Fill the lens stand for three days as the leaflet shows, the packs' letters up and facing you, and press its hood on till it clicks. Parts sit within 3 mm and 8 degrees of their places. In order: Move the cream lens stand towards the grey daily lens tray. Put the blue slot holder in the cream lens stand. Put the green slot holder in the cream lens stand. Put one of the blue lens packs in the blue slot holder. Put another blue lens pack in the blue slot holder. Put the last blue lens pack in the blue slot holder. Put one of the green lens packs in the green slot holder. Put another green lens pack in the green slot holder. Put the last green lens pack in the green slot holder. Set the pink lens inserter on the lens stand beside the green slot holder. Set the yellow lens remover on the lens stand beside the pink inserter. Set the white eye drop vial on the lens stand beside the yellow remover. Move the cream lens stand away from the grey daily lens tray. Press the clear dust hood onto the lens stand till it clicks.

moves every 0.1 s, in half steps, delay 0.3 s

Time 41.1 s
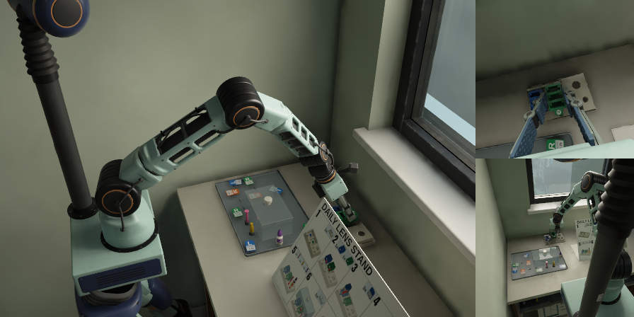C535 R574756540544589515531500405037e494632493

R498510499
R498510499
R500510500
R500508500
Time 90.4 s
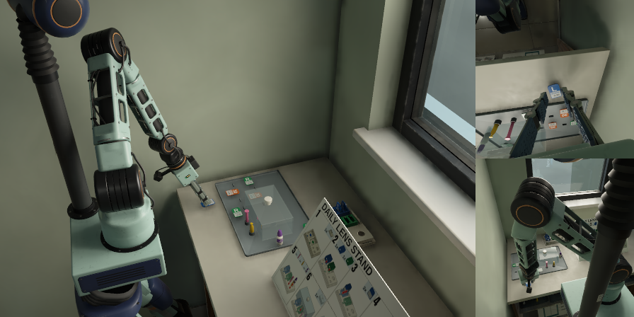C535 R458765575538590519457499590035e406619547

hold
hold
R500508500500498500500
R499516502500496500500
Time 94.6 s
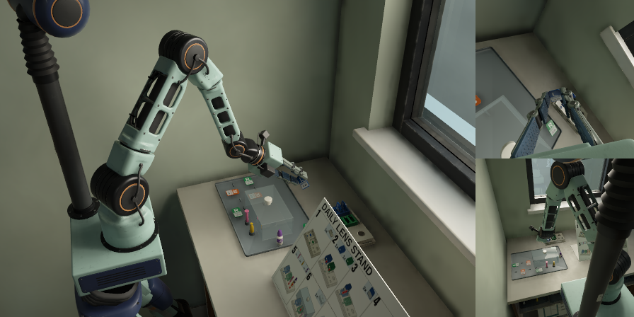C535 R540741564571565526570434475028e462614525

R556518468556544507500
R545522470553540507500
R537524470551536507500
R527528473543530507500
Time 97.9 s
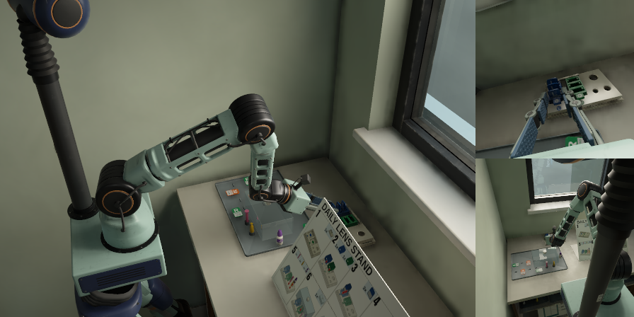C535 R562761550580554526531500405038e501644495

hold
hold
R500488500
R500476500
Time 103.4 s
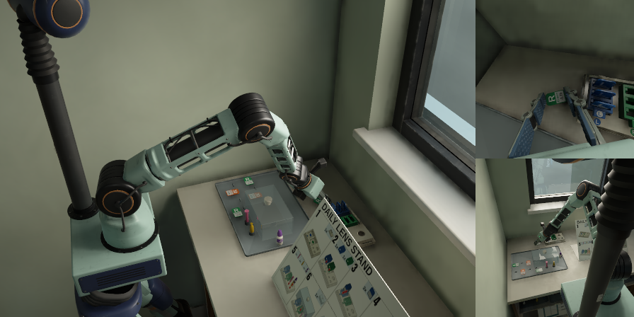C535 R559769570542580543572500430049e500644496

hold
R500488500
R500476500
R500470500497494503500
R499470502493488505500
R499472504487478510500
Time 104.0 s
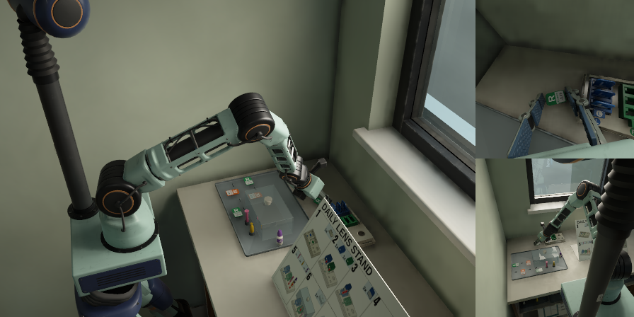C535 R559768570542580543572500430052e500643496

R496476505480466515500
R497478507473456517500e470492579
R495482506468450518485e482514573
R495490503462446515500
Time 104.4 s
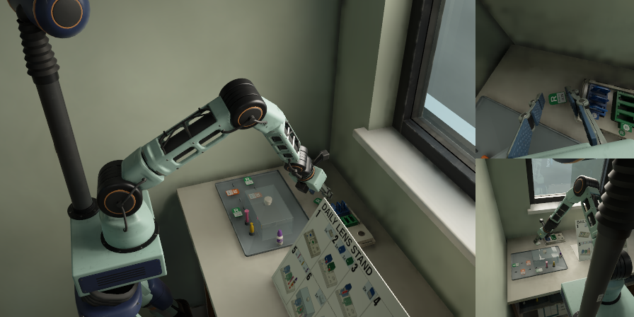C535 R559762571535584543578500438052e495636503

R495494503458442510500
R496498505454438506500
R496502505452436502500
R495506506453434495500
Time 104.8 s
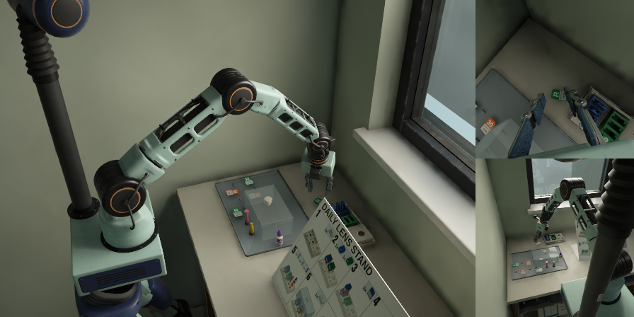C535 R558758572510595530596500471042e490638518

R496510505454432491500
R498514506456436485500
R499520507459440480500
R499522507469450480500
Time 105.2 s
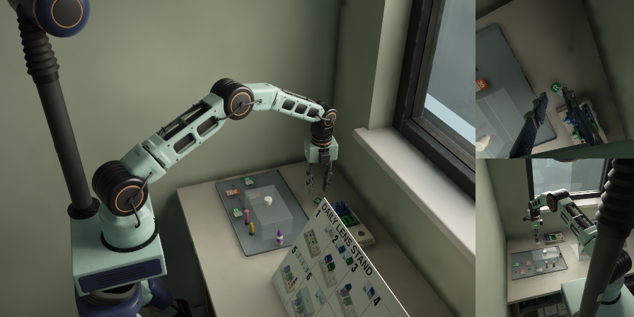C535 R557758573502600497598499520037e488651533

R499526504475458483500
R499528502484472487500
R497526503492482491500
R499516502
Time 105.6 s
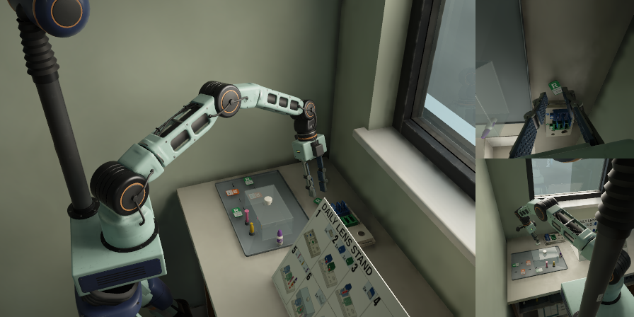C535 R557761575522594472580499560037e479657546

R500506500
hold
hold
R499508502500498500500
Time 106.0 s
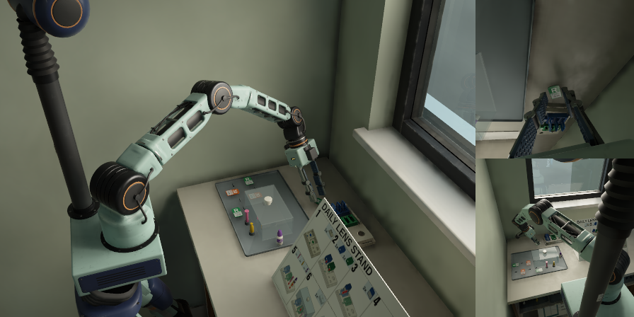C535 R556766575533589469569499572037e474658550

R499516502
R499518502
R502512501
R500506500
hold
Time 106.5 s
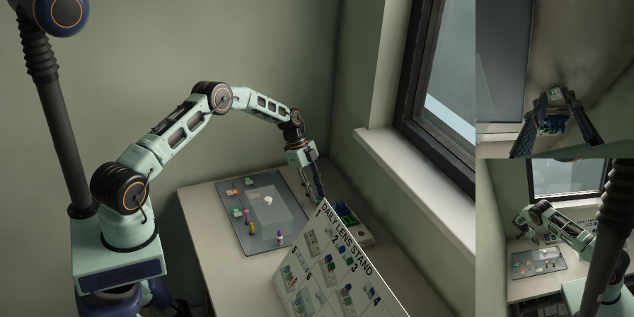C535 R556768575533589469569499572037e474659551

R500500500
hold
R500500500500500500483
hold
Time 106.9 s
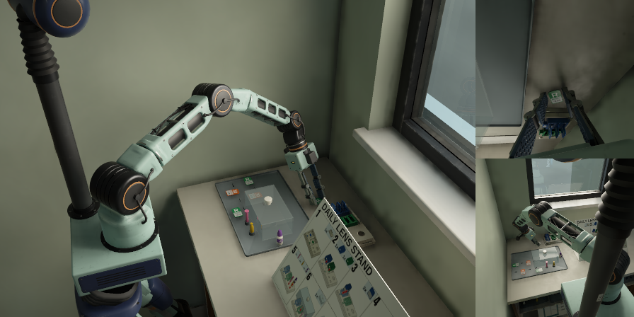C535 R556770575533589469569499572037e475660551

hold
hold
hold
hold
hold
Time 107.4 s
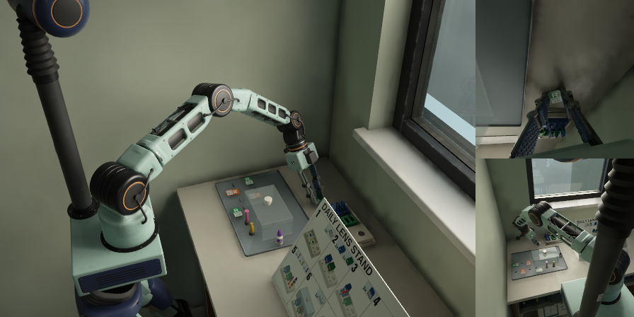C535 R556770575533589469569499572028e475660551

hold
R500490500
R500480500
R495468496503502500500
R490460490510506498500
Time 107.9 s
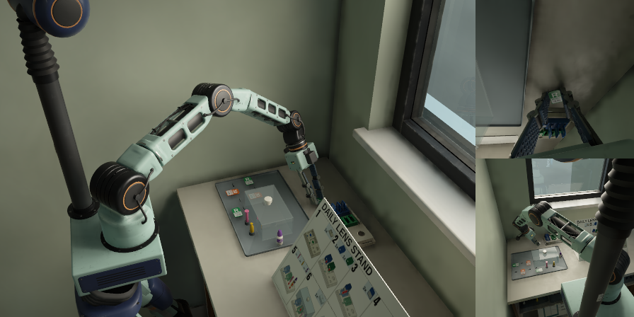C535 R556770575533589469569499572028e475660551

R484452479519514495500
R475452470532524492500
R472456462545534492500
R471460453553542491500
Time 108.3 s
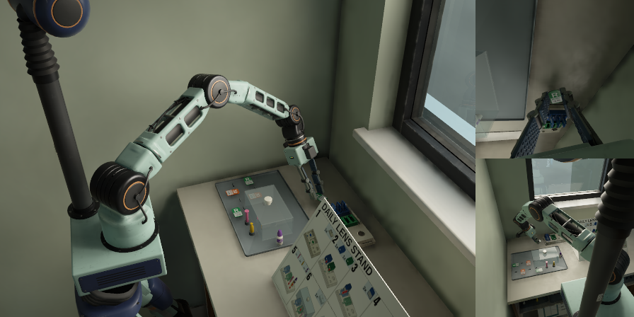C535 R555762574534590473571494570028e473653550

R478468451558548492500
R482474455558550495500
R488480457558552498500
R494484457558554498500
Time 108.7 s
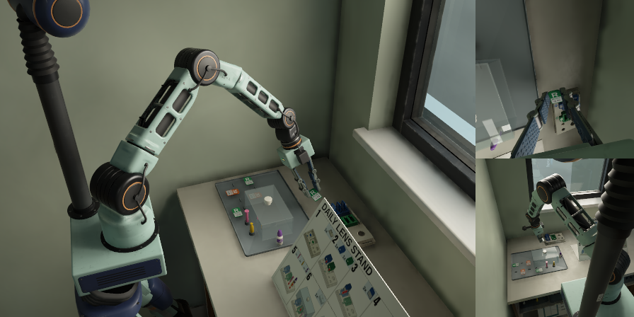C535 R549752565536593498585468541028e468630539

R503488458555554498500
R510490459555556498500
R519492461554558497500e543502396
R529494461553560494500e542516413
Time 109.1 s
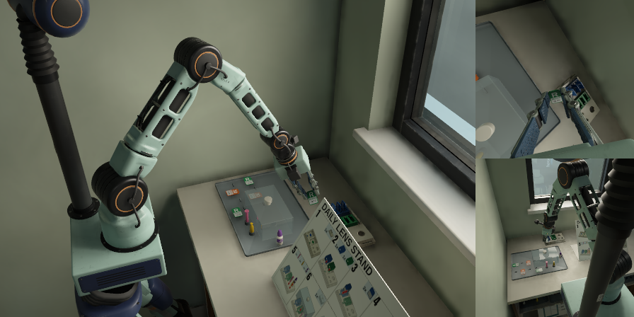C535 R547748555543587522590459487028e471616519

R538500466550558492500e548530431
R550504466547556486500e554544446
R562510471544550481500e560562461
R570516477540544479500e564576472
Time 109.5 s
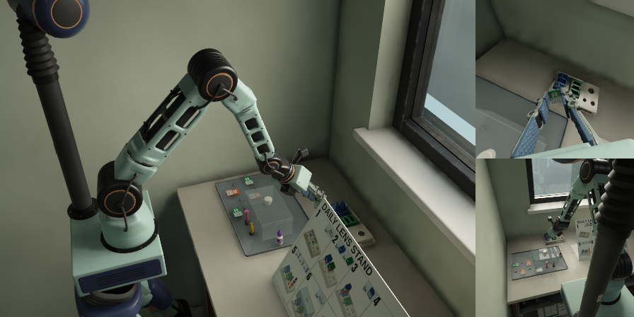C535 R552746546559574532571473435028e480616497

R570520487535532479500e560582479
R562524493525522482500e553582473
R545524498516512487500e541572469
R528522500509506492500e526552477
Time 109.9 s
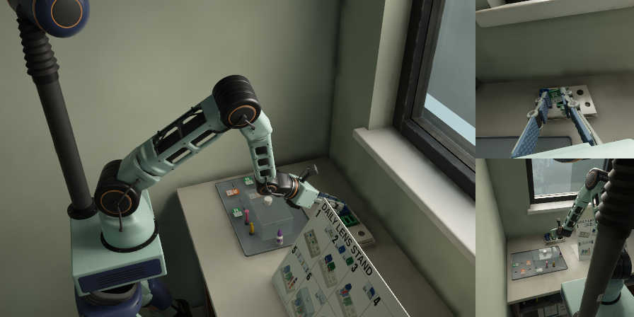C535 R566749540578555529539492408028e493629488

R513512503e512526492
Re504508498
R500500500
hold
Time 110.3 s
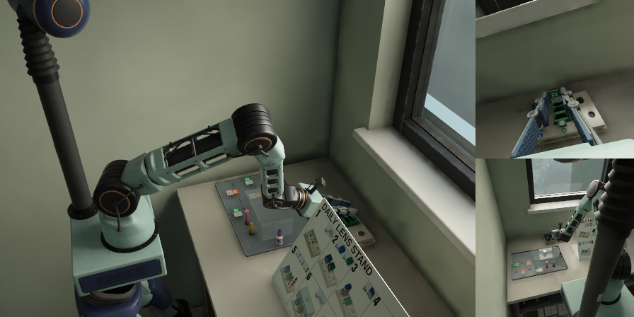C535 R575754540585545527531500405028e501644483

R500502500
R500504500
R500508500503500500500
R500510500
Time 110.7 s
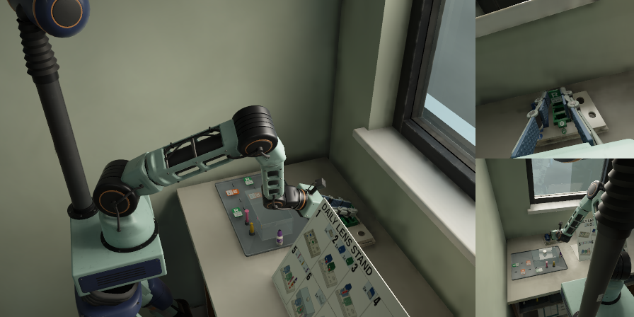C535 R575754540585545527531499405028e502645482

R500510500500498500500
R500510500
R500510500
R500510500
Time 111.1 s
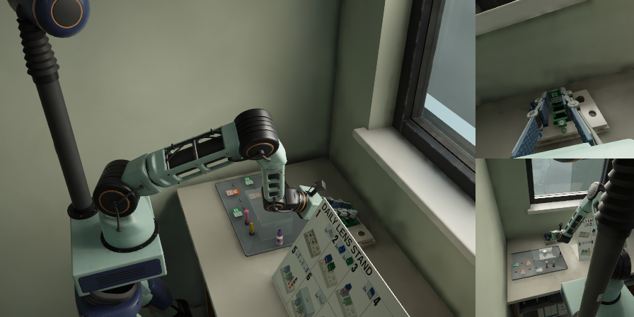C535 R575755540585545528531500405028e503646482

R499508502
R499508502
R500510500
R500510500
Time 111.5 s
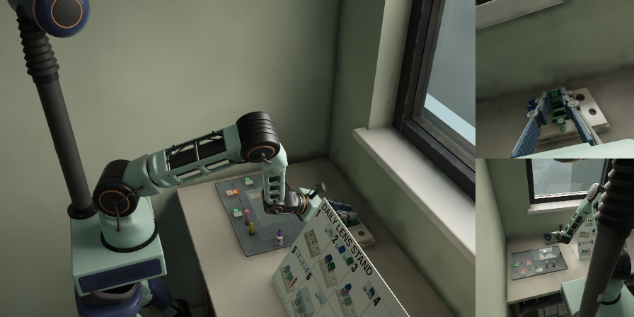C535 R575758540585545528532500405028e504648482

R500508500
R500508500
R500510500
hold
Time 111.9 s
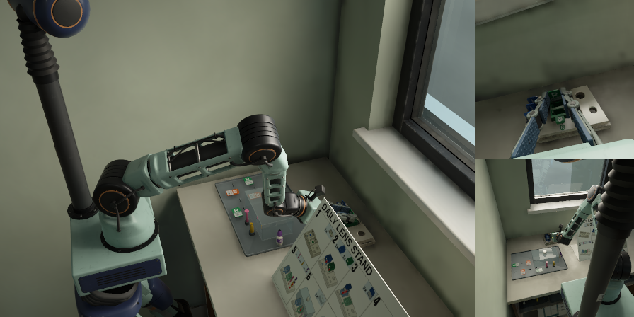C535 R575760540585545529532500405028e504650482

R500502500500500500510
R500502500500500500506
hold
hold
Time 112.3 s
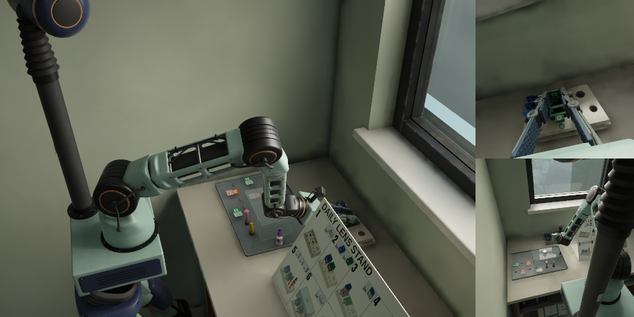C535 R575761540585545529532500405028e505651482

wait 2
R500486500
R500470500e488470506
R498460499
R499454502
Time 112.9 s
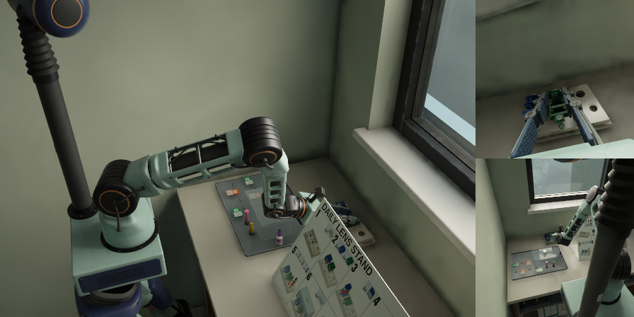C535 R575761540585545529532500405034e505652482

R497448507500502503500
R491442521499502504500
R473438543495500509500
R458440559495500516500
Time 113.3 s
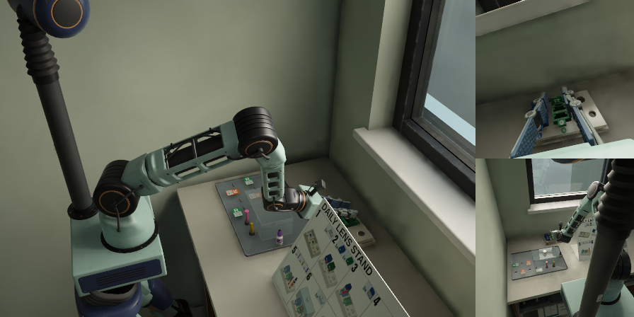C535 R575753540585545529532500405034e502644482

R442446569494500521500
R430458567492500522504
R423470564491500524500
R419480556491502527509
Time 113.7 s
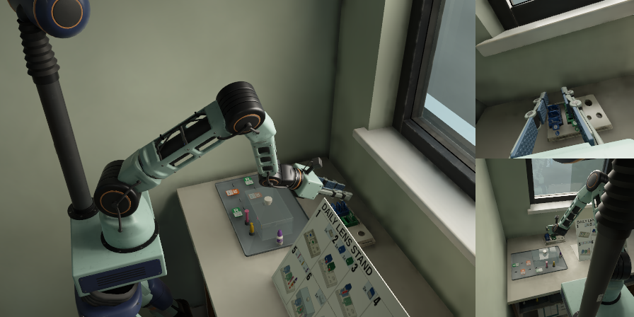C535 R569740548581552527531500405034e493629487

R417488549491502527500
R417496539491500524505
R416502530493500525500
R413508525491502527504
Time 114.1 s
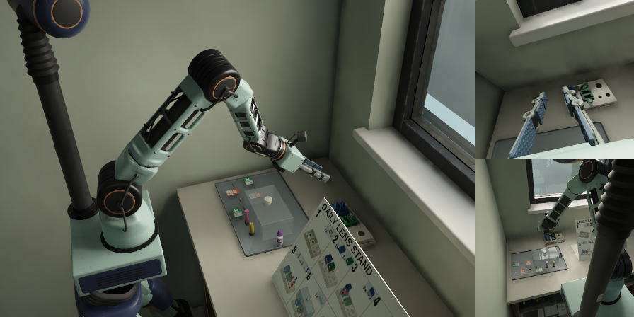C535 R552733562571567523531500405043e479616499

R405514519490502528500
R399522511490500528500
R395532500492500529500
R392540490492500529500
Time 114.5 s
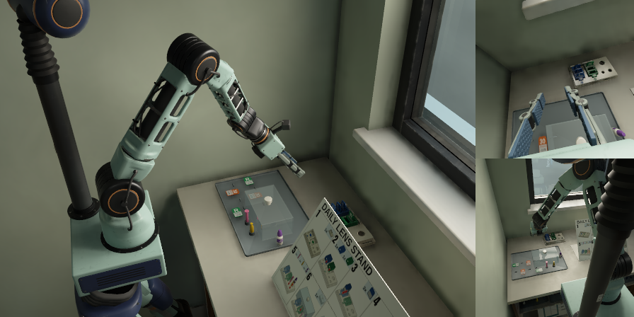C535 R533733569557580519531500405053e468610506

R391552479489500530500
R399560472490502528500
R413568468492502522500
R430570469493500518500
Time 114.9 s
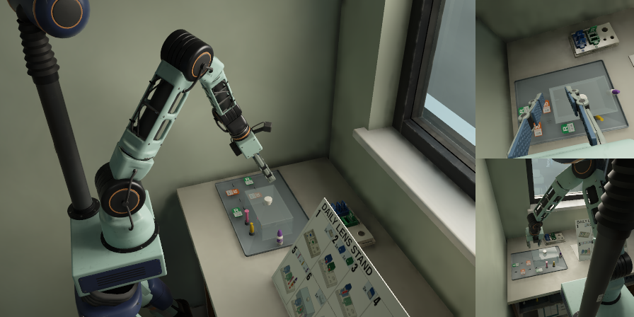C535 R510739570539591513531501405053e466608507

R453566475496500512500
R473560483498500509500
R486546492
R497534495e517522517
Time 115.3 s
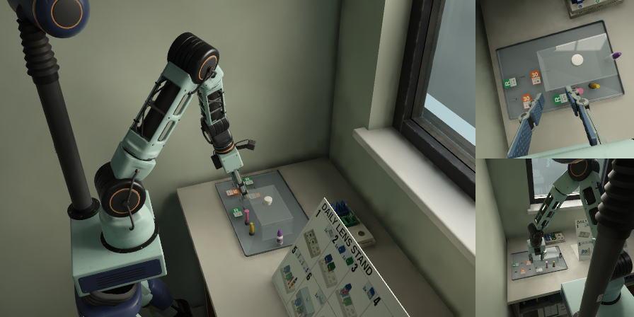C535 R491753564523597507530500405053e470612510

R498516499e511512509
Re503504503
R500500500
hold
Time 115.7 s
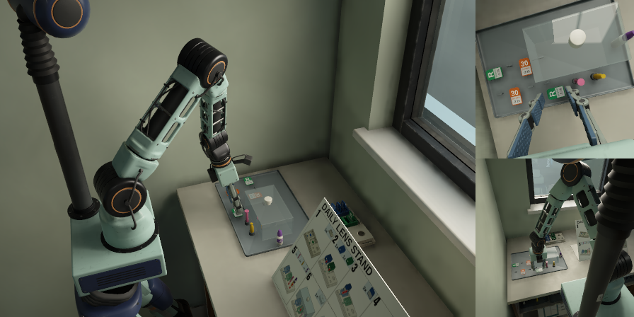C535 R487764561520598506530500405053e474618516

R500502500
R500514500
R500524500
R500522500
R500514500
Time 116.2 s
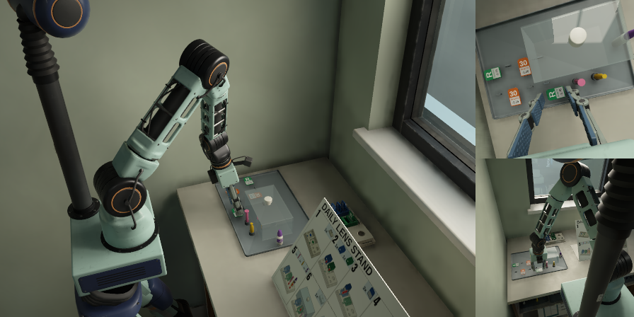C535 R487764561520598506530500405053e474618516

hold
hold
hold
R500500500500500500487
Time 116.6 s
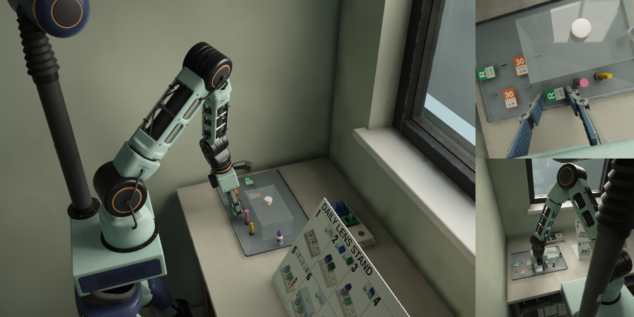C535 R487769561520598506530500405053e476621519

hold
hold
hold
hold
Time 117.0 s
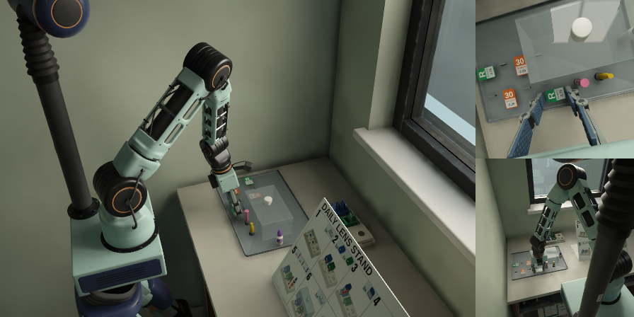C535 R487769561520598506530500405047e476621519

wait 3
R500490500
R498480499
R496470499500494500500
R490464497498484499500
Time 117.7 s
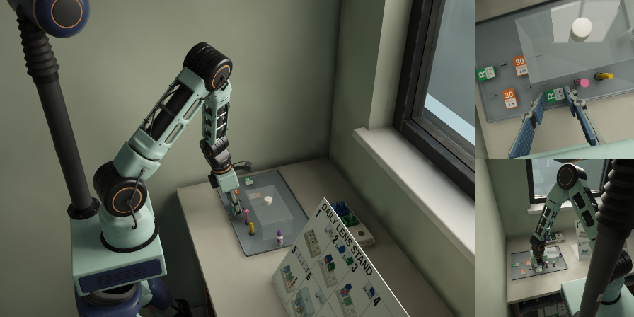C535 R487769561520598506530500405045e476621519

R478462495500466500500
R465466490500446500500
R456480488500430500500
R450496485500422500500
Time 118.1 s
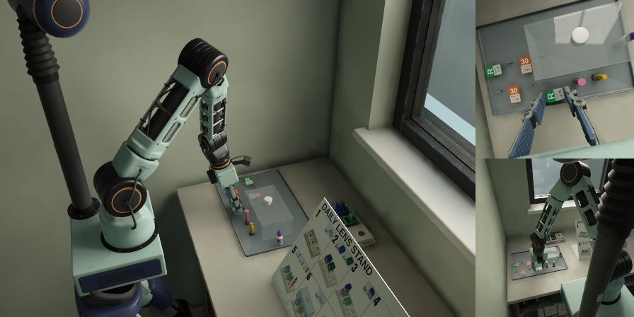C535 R486763561520598507535500406045e473617515

R450512485500424500500
R453524488500428500500e518512497
R463534491499446502500e536526500
R476536491499462502500
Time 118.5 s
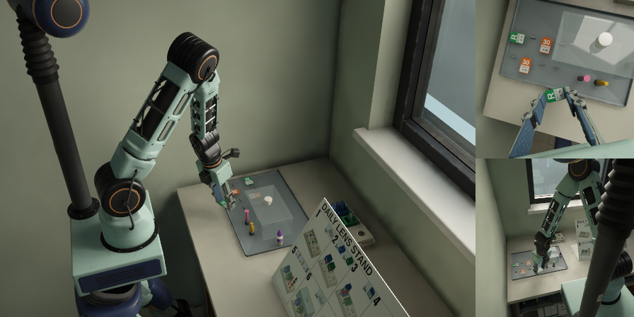C535 R477758558515598516576499435045e469611509

R485534493500478500500
R493528497500490500500
R497520500
R500514503
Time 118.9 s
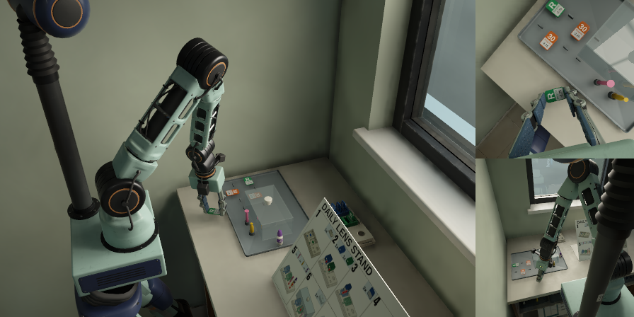C535 R469765556506598520596499474045e475616509

hold
R500502500500500500510
R500500500500500500507
hold
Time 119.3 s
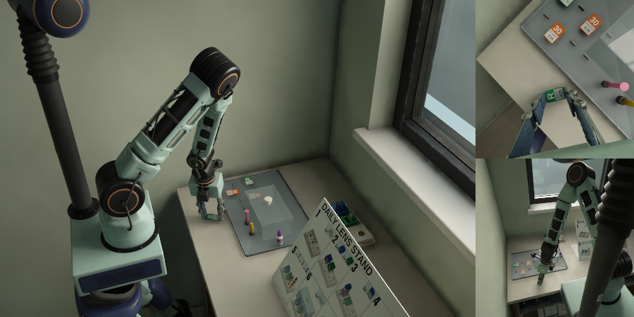C535 R468770556505598520598499478045e481621510

hold
hold
hold
R501488498
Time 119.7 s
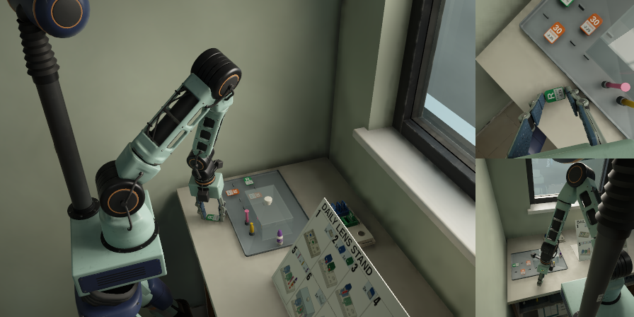C535 R468770556505598520598499478052e481622510

R500476500500498500500
R497470500500494497500
R497470500498488493500
R497472500493476487500
R496474502488464480500
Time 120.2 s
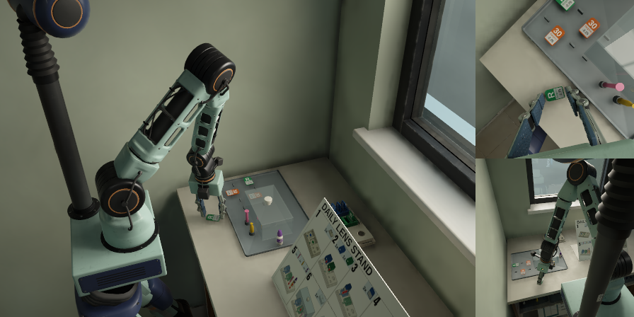C535 R468766556506598520598499479052e478618510

R495478503483452476500
R494484501479446472485
R494490501474442471500
R493494502472440475500
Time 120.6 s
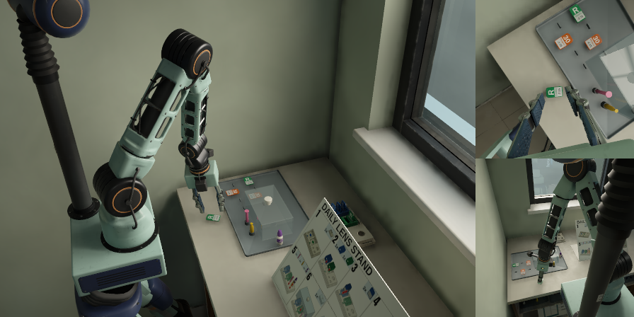C535 R467760556513598516599486501052e465610514

R495498503469442475500
R495500503468442476500
R492506504464442478500
R493510502462444480500
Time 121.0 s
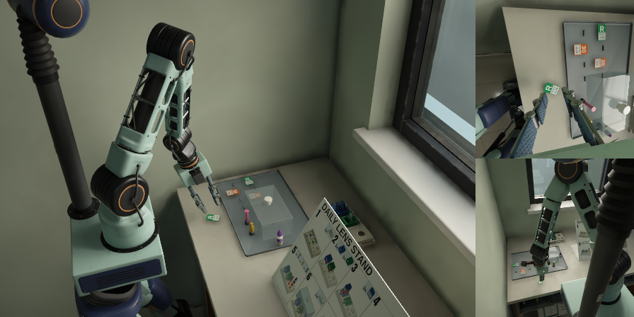C535 R465758557528596506584472547037e455609522

R493514502463448483500e496536553
R495516503466454485500
R495520503470462489500
R496522502475470493500
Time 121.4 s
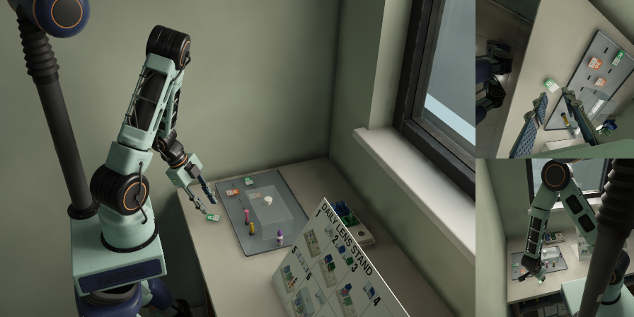C535 R464759557543590496551480584037e452614532

R497524500481480495500
R500524500490490497500
R500514500497494497500
R500504500
